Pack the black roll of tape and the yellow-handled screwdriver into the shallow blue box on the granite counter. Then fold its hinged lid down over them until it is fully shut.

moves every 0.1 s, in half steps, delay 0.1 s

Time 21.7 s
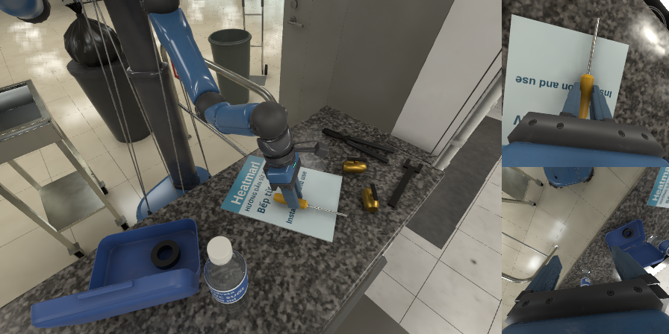C546 R393535334500600500600500493094e360502403 L526626339530594482465493407022e469601412

hold
hold
L486480499498500502500
L468462492495498505500
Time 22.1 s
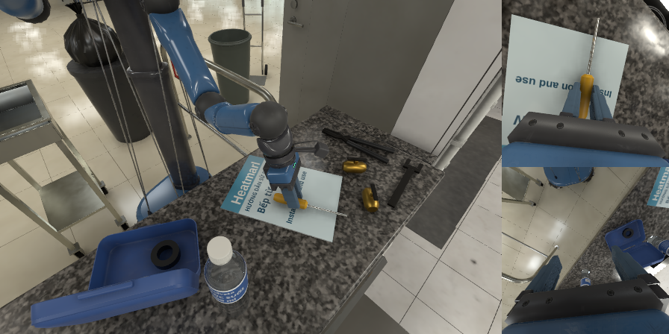C546 R393535334500600500600500493094e360502403 L526625339529594482465493407022e469601412

L443460478493498507500
L418468464492496510500
L405474457490494512500
L400480453490494514500
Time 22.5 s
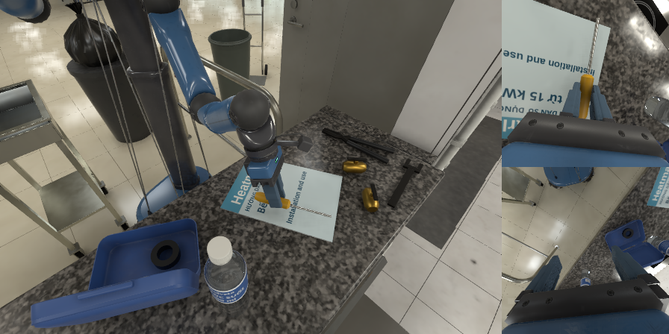C546 R393535335500600500600500493094e360502403 L511617334524594477468485406022e465600410

L400482453492494514500
L400484455492494512500
L400484455492494510500
L400486453494494509500
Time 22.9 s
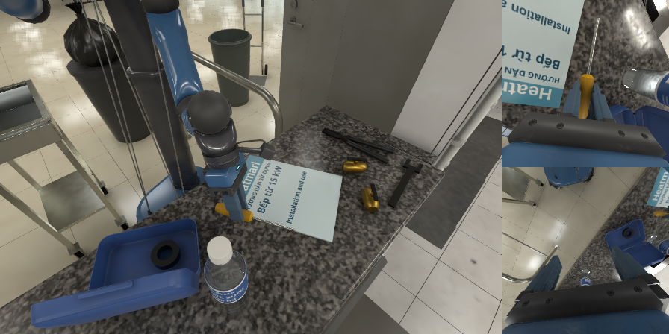C546 R393535334500600500600500493094e360502403 L489614323517594472474476406022e457599405

L402486453497492507500
L402488455499492504500
L402490455500492500500
L404492455502490498500
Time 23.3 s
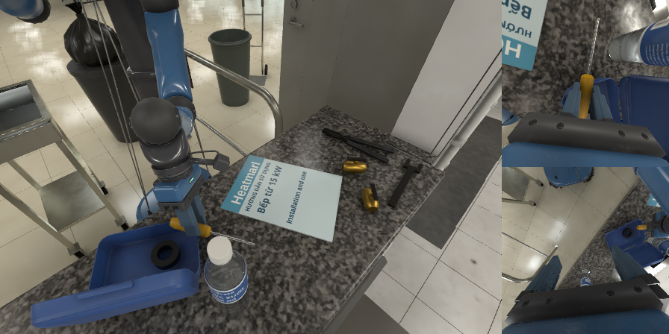C546 R393535334500600500600500493094e360502403 L467611313515595471481474405022e447596399

L405494457503490495500
L407498458505490493500
L415504461506490491500
L429508468506492489500
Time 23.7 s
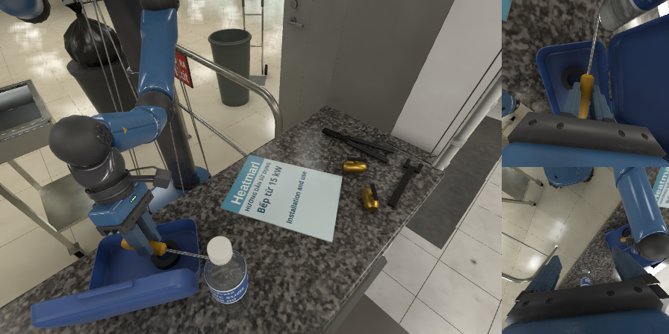C546 R393535334500600500600500493094e360502403 L447611303521595476487478403022e435588392

L458506483505496493500
hold
hold
hold
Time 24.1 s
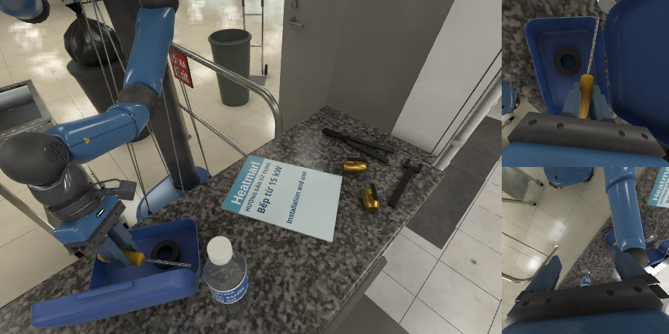C546 R393535334500600500600500493094e360502403 L439612300526594479489481402022e428581388

hold
hold
L500500500
hold
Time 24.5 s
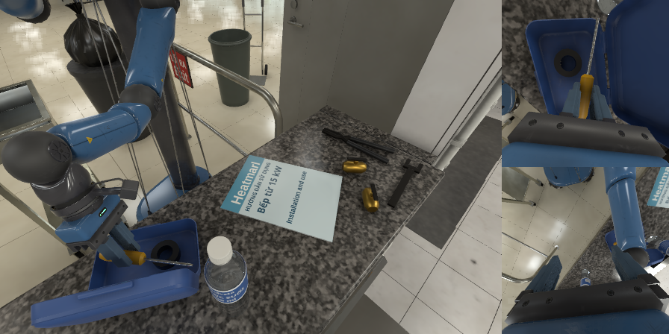C546 R393535334500600500600500493094e360502403 L440612300526594479489481402022e428581388

L502498500
hold
hold
L489516498503496493500
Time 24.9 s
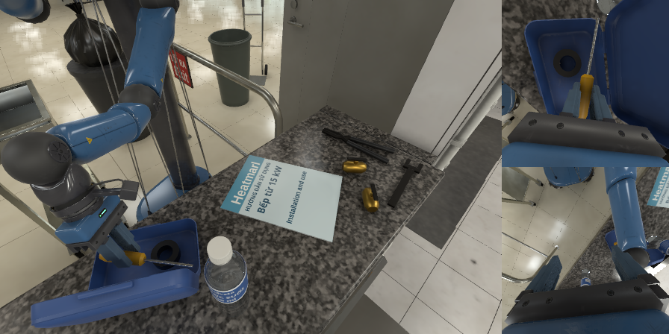C546 R393535334500600500600500493094e360502403 L440612300526594479489481402022e428581388

L480534493506494489500
L484542493506496491500
L493542497503498493500
L498538500
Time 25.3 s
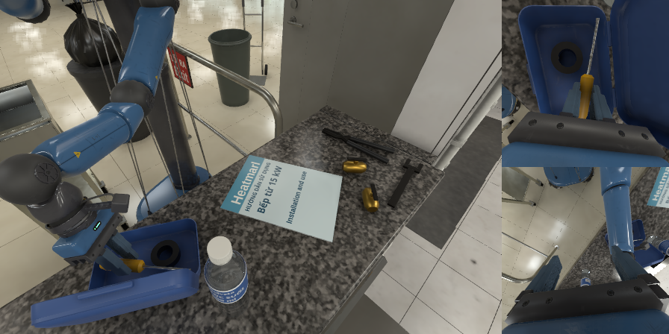C546 R393535334500600500600500493094e360502403 L437620299532593484491486401022e425577387

L500530502
L502516502500500500500
hold
hold
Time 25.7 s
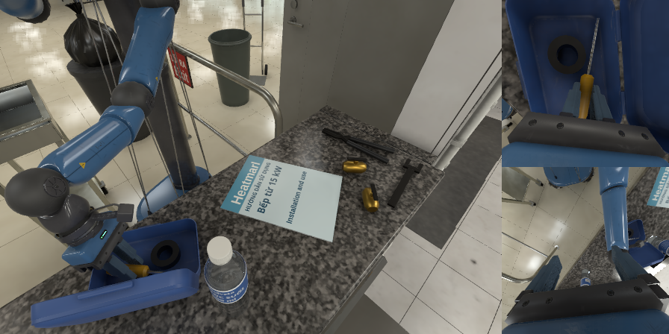C546 R393535334500600500600500493094e360502403 L437625299533593484491486401022e425579387

hold
hold
hold
hold
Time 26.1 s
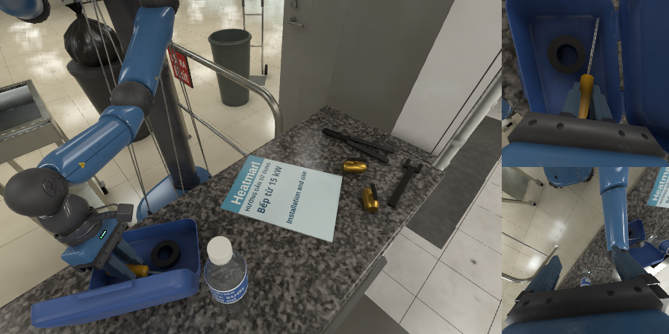C546 R393535334500600500600500493094e360502403 L437625298533593484491486401022e425578387

L498498500
hold
hold
hold
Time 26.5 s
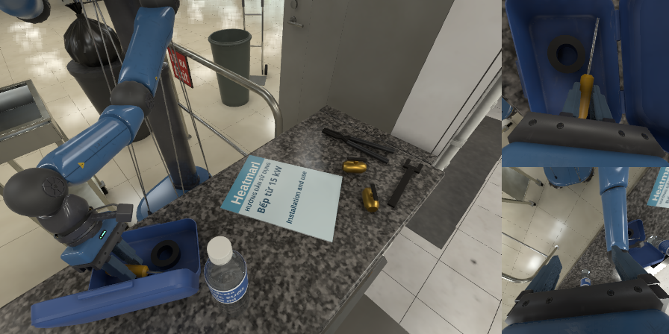C546 R393535334500600500600500493094e360502403 L437625298533593484491486401022e425578387

L500498502500500500515
hold
hold
hold
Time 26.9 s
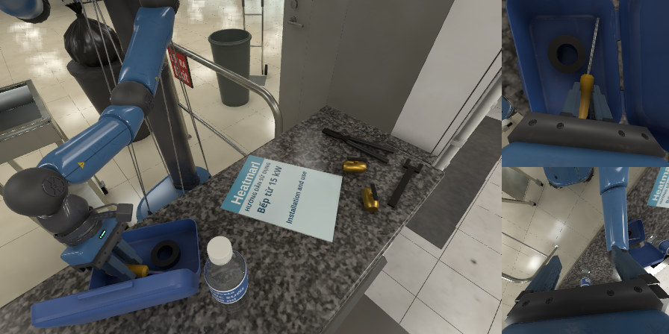C546 R393535334500600500600500493094e360502403 L437625299533593484491486401022e425578387

hold
L498500500
L498484500498500500500
L500456498494500503500
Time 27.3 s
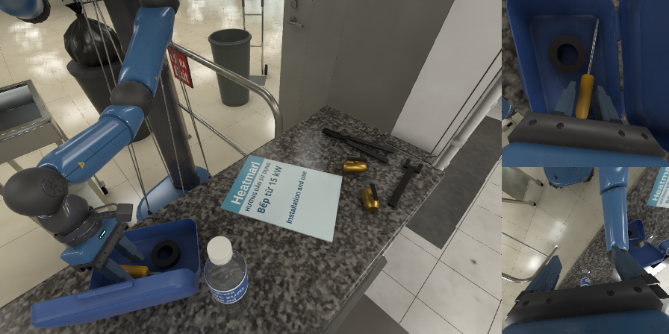C546 R393535334500600500600500493094e360502403 L437625299533593484491486401037e425578387

L502436498487500506500
L502426498479500510500
L504420499476500513540
L509412496474496515540
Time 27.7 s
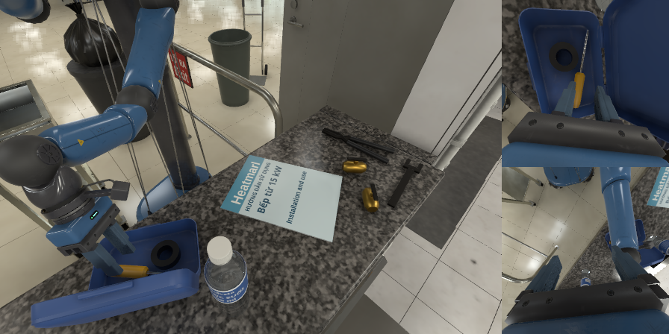C546 R393535334500600500600500493094e360502403 L437610298528592473492474404037e426582389

L512408490475492517540
L515410481475490519535
L520420466477488520500
L524436451481486518500
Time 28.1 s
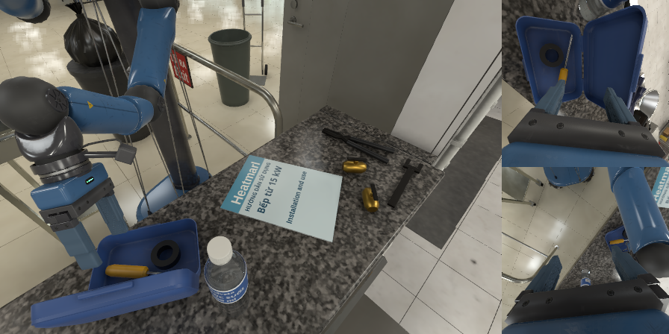C546 R393535335500600500600500493094e360502403 L440591295518588456503455411079e430582389

L526460442484488513500
L523484439486490511500
L518498452489492506500
L506500479
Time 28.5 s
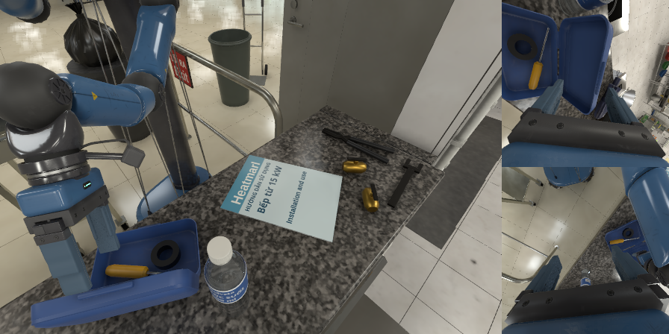C546 R393535334500600500600500493094e360502403 L445584282513584448516446417080e435571384

hold
L500500502500500500500
L500500502
hold
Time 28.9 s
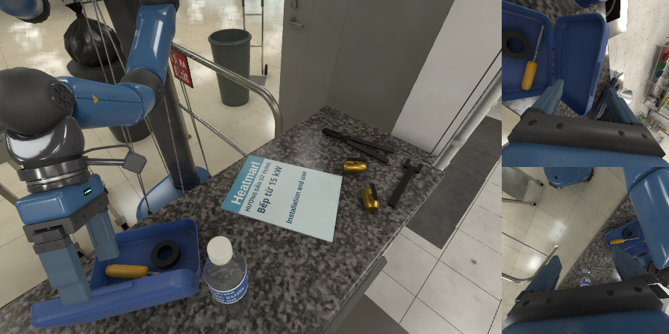C546 R393535334500600500600500493094e360502403 L446584281514584447517446418080e435570384

L502512491498500500500
L505536475494500501500
L507544480492498501500
L501534504492498501500
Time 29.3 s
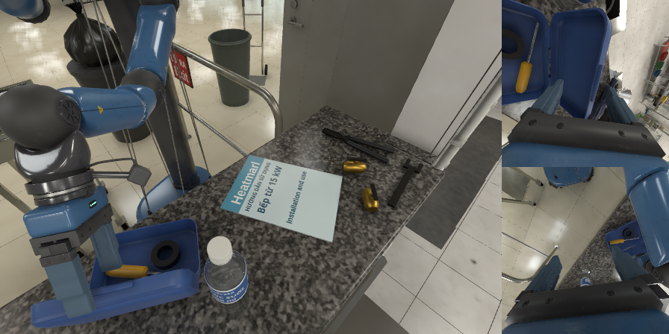C546 R393535334500600500600500493094e360502403 L446589277513582445517443419080e436570384

L494516534
L488498559
L484492576
L480500589
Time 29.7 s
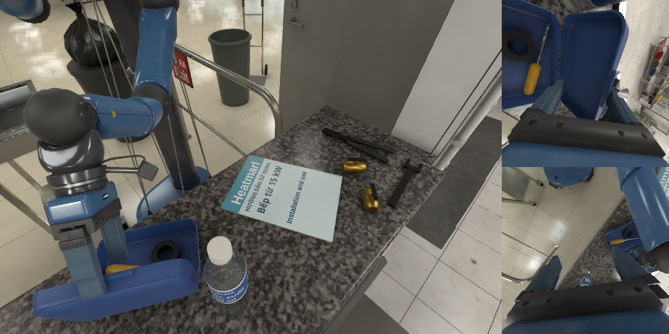C546 R393535334500600500600500493094e360502403 L445591286513580442518441422080e435581388

L480518589
L482542577
L487562559
L491574542
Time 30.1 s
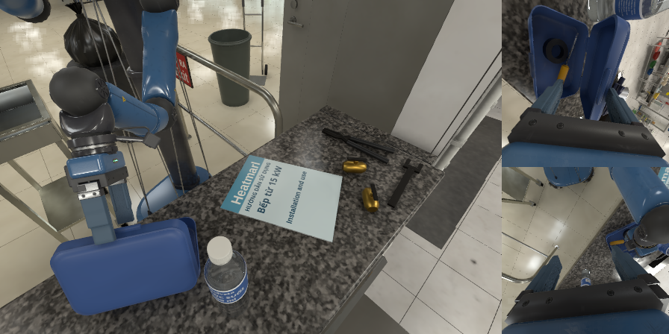C546 R393535335500600500600500493094e360502403 L441594305513579441518439423080e433597398

L494564532
L492552534
L490538543504500501515
L487524553511500502500
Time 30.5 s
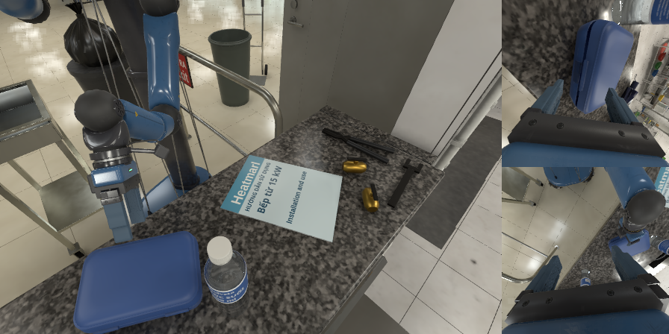C546 R393536334500600500600500493094e360503403 L439607312513581443518441421080e432607408

L487520553517500503500
L490524545519500505500
L493528530515500503500
L496526513509500502500
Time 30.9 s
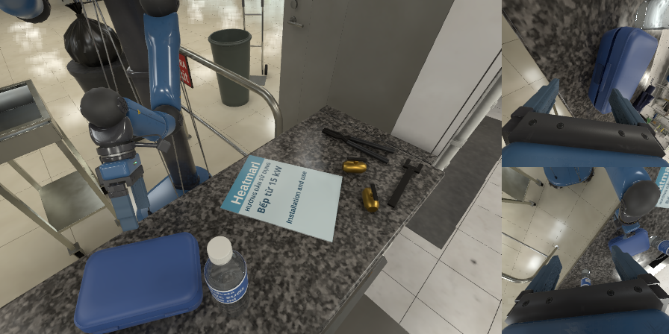C546 R393535335500600500600500493094e360502403 L437612323511587452519451415094e431611412

L499526504
L500524502
L500518502
hold
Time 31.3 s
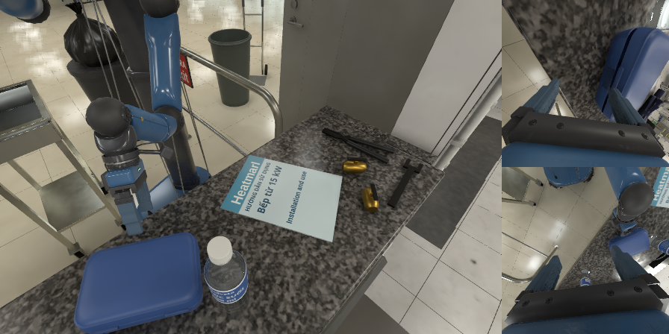C546 R393535334500600500600500493094e360502403 L436618324510588454520453414094e431613415

hold
hold
hold
L500478500496500501500
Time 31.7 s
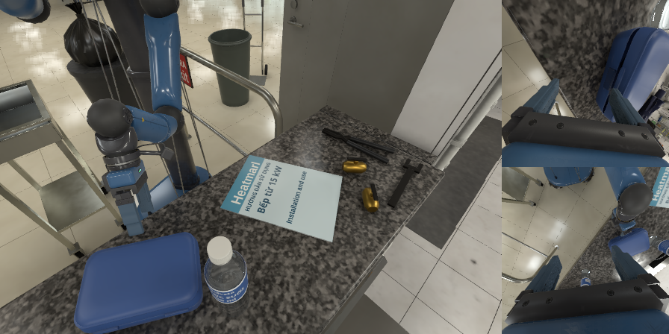C546 R393535334500600500600500493094e360502403 L436618324510588454520453414094e431613415

L498458500490502502500
L497452507487502504500
L499456516485502505500
L498456535483502505500
